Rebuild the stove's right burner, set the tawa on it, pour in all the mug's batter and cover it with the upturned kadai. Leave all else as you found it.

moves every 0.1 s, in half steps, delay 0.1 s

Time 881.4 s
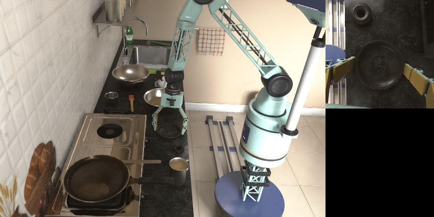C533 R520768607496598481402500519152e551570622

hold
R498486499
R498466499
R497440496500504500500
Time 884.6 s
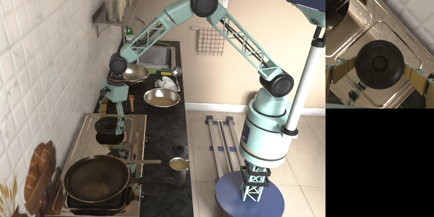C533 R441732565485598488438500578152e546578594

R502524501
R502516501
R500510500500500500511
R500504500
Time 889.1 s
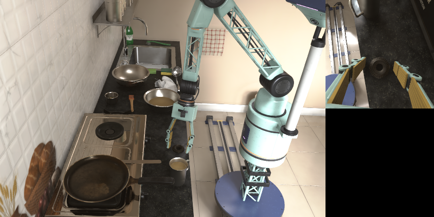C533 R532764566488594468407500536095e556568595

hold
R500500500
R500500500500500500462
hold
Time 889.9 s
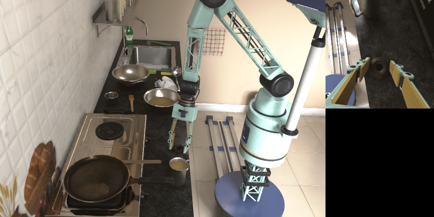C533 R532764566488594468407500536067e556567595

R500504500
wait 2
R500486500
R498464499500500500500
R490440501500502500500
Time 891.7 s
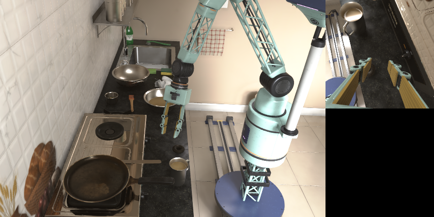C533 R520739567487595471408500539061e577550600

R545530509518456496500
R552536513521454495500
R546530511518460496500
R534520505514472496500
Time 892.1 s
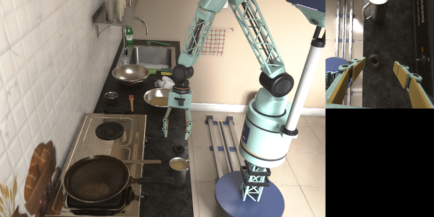C533 R530745568497598481400499509095e575552595

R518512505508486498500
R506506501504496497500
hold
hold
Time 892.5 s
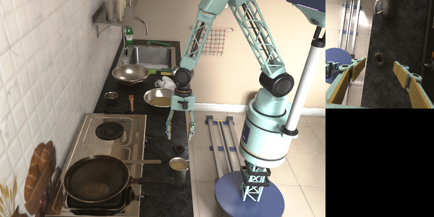C533 R533747569499599485400500502095e574553593

R500512496
R501528494
R500550488
R499562486
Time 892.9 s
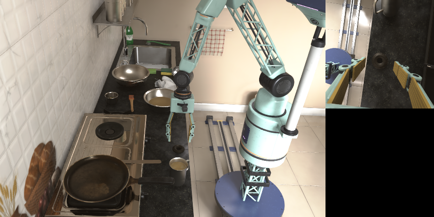C533 R533753568500599485400500502095e569557591

R500562484
R500552488
R499532493
R498516495
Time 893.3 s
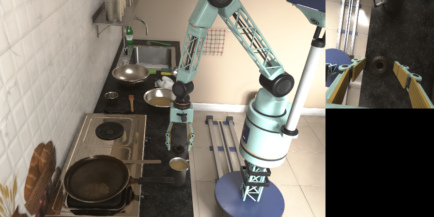C533 R532764565500599485400500502095e560566586

hold
R500500500
hold
R500500500500500500462
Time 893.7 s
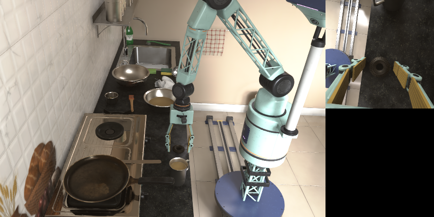C533 R533765565500599485400500502095e559566586

hold
hold
hold
hold
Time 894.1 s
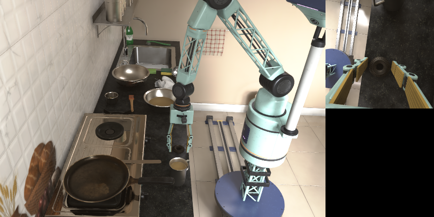C533 R533764565500599485400500502068e560566586

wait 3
R498502499
R498500499
R498492499
R498478499
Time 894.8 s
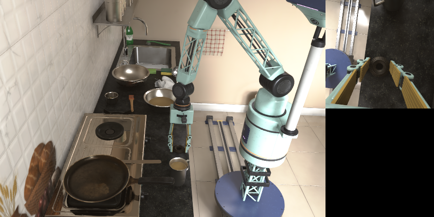C533 R533764565500599485400500502067e560566586

R496454500
R487432500500504500500
R471420503500510500500
R452418504500514500500
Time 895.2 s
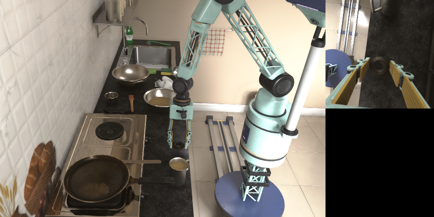C533 R530753565499599485400500505067e570557590

R439420503500516500500
R433420502500516500500
R426426503500518500500
R418432501499518502500
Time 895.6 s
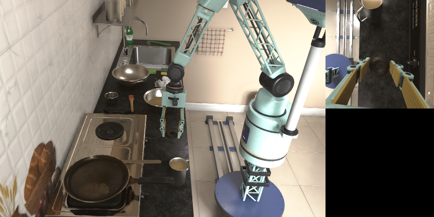C533 R517735565498599485401501516067e578550595

R410444499499518502500
R406452497499516502500
R402466497501518503500
R397478496500518504500
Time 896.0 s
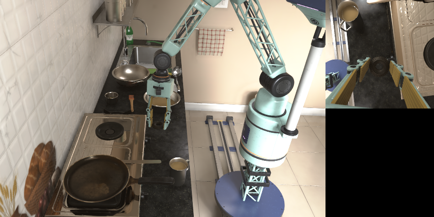C533 R498723565497599485404502529067e575552596

R394490495500518504500
R394498495500520504500
R394506495500522504500
R394510495499522506500
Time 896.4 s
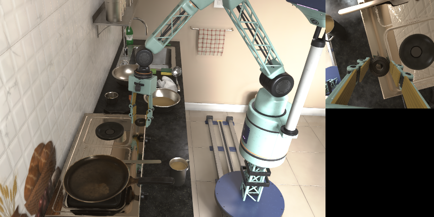C533 R475721565496599487410502543067e563561595

R394516495499522506500
R396520494499524506500
R401522494499524506500
R409520496499522506500
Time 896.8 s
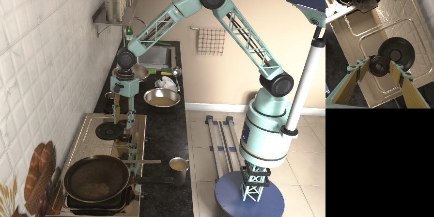C533 R452725564493599488418502558067e550573594

R431514497499516506500
R458510498500510504500
R480504498
hold
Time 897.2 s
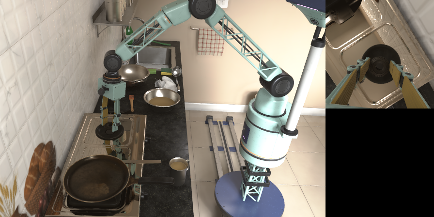C533 R439727563491599488425501566067e544580593

hold
hold
hold
R500512500
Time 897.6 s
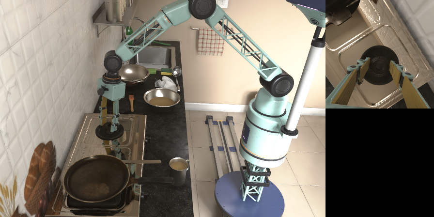C533 R439727563490599488425500566067e544579593

R498526499
R498532499
R500526500
R500516500
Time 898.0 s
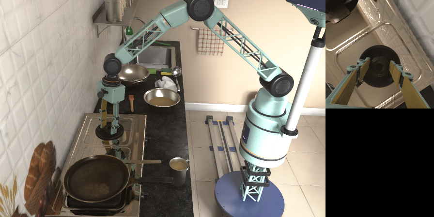C533 R439733563490599488425500566067e542582593

R500510500499500502510
hold
hold
hold
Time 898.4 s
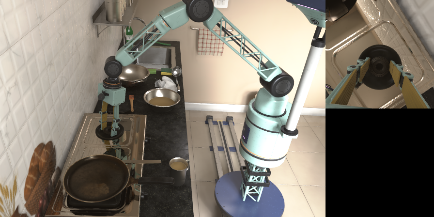C533 R439734563489599488425500566071e542582593

hold
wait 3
R502492501
R501480503
R503462504
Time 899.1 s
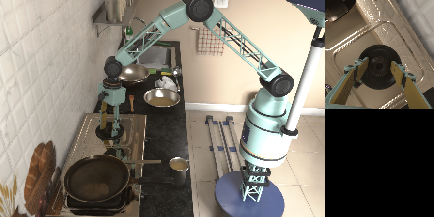C533 R439733563490599488425500566077e543581593

R504454505
R504462505
R503474504
R502488501
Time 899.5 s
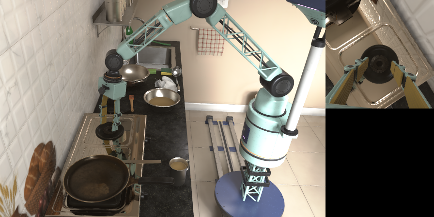C533 R440725564489599488425500566077e546577594

hold
hold
hold
hold
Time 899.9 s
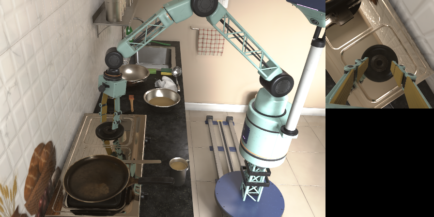C533 R440724564489599488425500566077e546577594

B500494500
B500484500
B500473500
R499500502 B500462500
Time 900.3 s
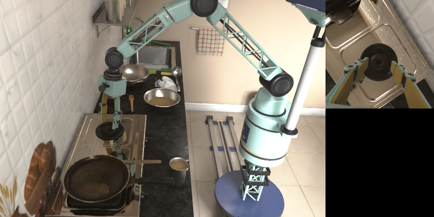C533 R440724568489599489425500566077e547577600

B500453500
B500446500
B500442500
B500439500
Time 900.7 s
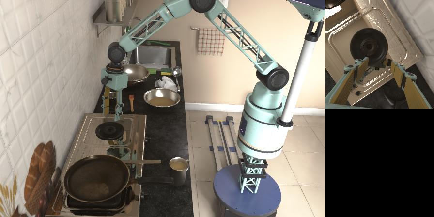C533 R441724589490599488425500566077e547577622

B500437500
B500439500
B500442500
B500448500
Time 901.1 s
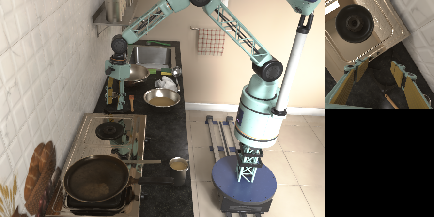C533 R441724616489599488425500566077e547577649

B500455500
B500464500
B500474500
B500485500
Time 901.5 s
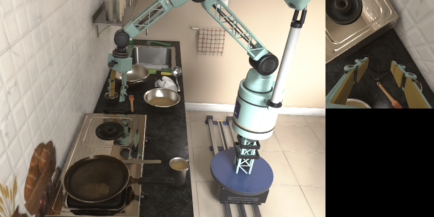C533 R441724635489599487425500566077e548577666

hold
hold
hold
hold
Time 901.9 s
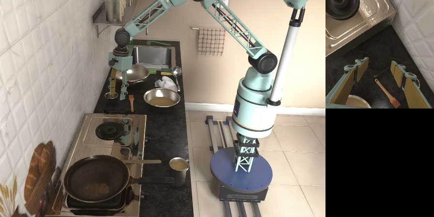C533 R442724637489599488425500566077e548577667

hold
hold
R478528515491504509527
R457558533482506517500
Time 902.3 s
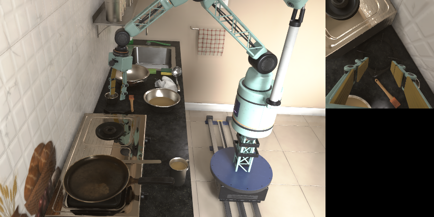C533 R440726637487598486425500566077e547578668

R444576549478508520500
R444570549479508518500
R455554541484506516500
R468538530489504512500
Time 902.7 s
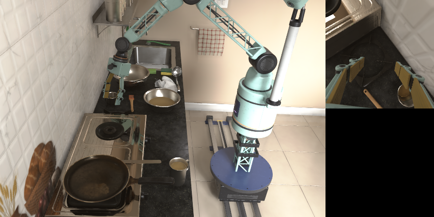C533 R429741647475593474428501570104e539585678

R485516515493504508500
hold
R499500502
hold
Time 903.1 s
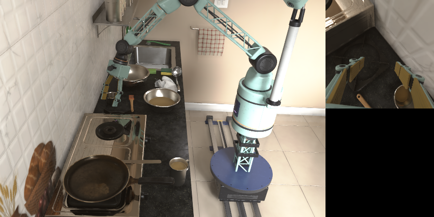C533 R427743649472592471430501571104e538587680

hold
hold
R497512496
R496528495
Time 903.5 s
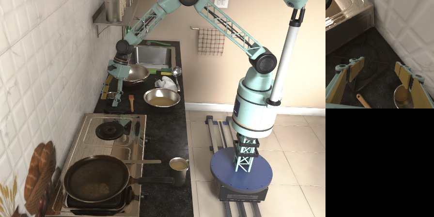C533 R427744649472592472430500571104e538587680

R491550491
R490564490
R488566489
R491552491499498502500
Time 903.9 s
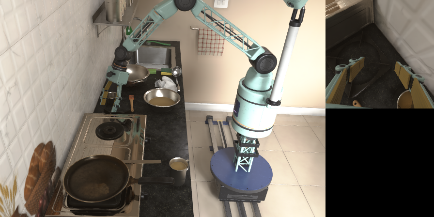C533 R425756647473592472430501571104e532596678

R494530494
R497516496
R499506497
R500500500
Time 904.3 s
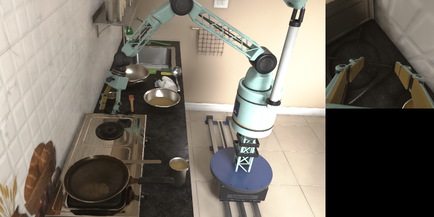C533 R424761646472592471429500570104e529599678

hold
R500500500500500500462
hold
R500500500
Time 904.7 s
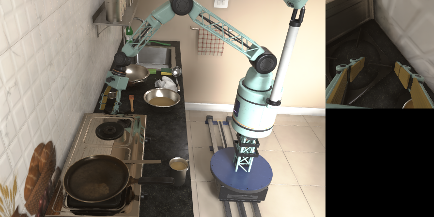C533 R424761646472592471429500570090e529599678

hold
hold
hold
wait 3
R502482501
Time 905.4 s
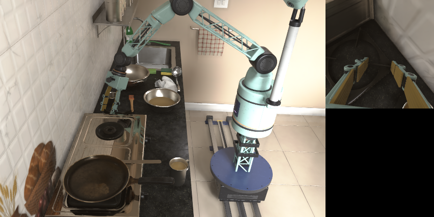C533 R424761646472592471429500570078e530599678

R503460504
R502428508
R503406511
R502394513
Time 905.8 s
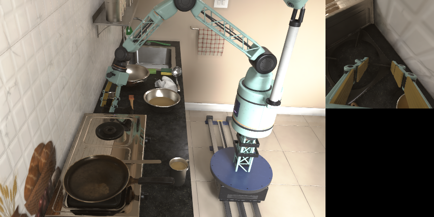C533 R424748647471591472429499570078e535590679

R502392513
R502398513
R503398506
R503412474
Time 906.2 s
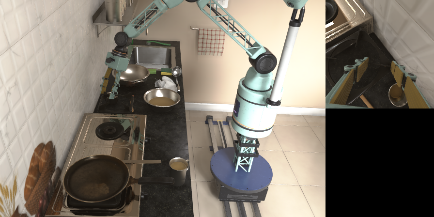C533 R425725649471592472429500570078e544579681

R502434437
R502460408
R503474394500500500500
R501488389
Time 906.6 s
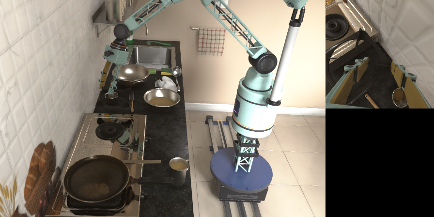C533 R425715632472592473429499570078e549575671

R501498389
R501510389
R501516389
R502520392
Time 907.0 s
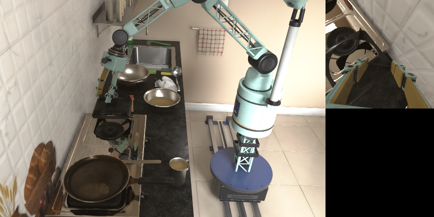C533 R426717608472592473429499571078e548580658

R502518392
R502520396
R501518405
R502512433
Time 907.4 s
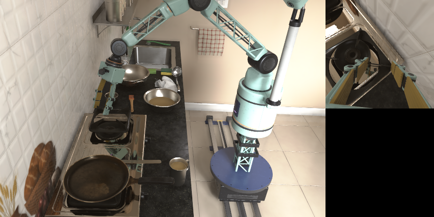C533 R426721586472592473429499571078e546586645

R502506458
R501500482
hold
hold
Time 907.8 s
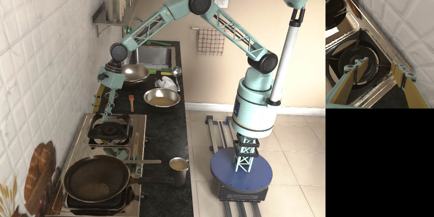C533 R426722580471592472429499570078e546588642

hold
R499510502
R499524502
R497530501
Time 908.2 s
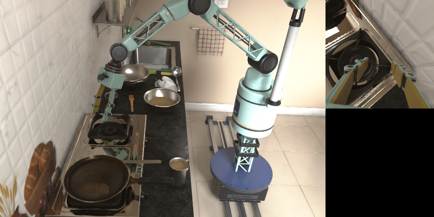C533 R426725580471592472429499570078e545589642

R500524500496500498500
R500514500
R500508500500500500514
hold
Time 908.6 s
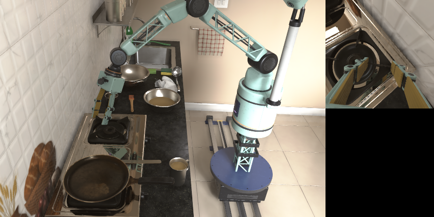C533 R425729580471591472429499570078e544591642

R502500501
hold
hold
hold
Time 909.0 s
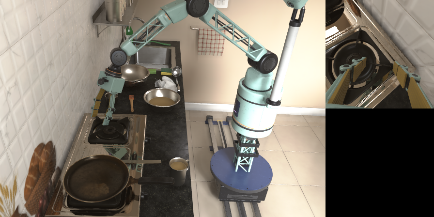C533 R425729580471592472429500570092e544591642

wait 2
R502482501
R504462502500498500500
R508442502502494501500
R512436500508486502464
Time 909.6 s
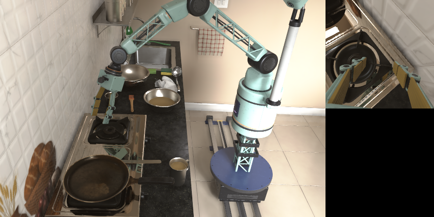C533 R426723581471591471428499570092e546587643

R516444491516472504500
R519456481523460508500
R522472473527454510500
R523474469528452511500
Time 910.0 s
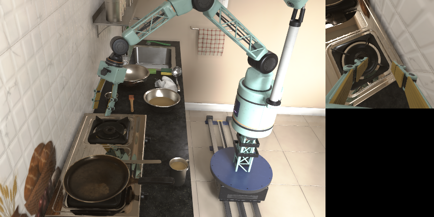C533 R430713578473593476414488550066e551583640

R525472466528452511500
R528476465528452511500
R532480463529452509500
R534482459529454509500
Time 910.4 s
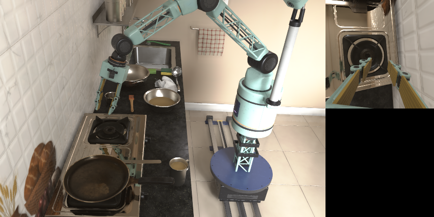C533 R436707571472595486404474512056e557581632

R534486455529454509500
R535486453529454509500
R535488453530454507500
R538490450530454507500
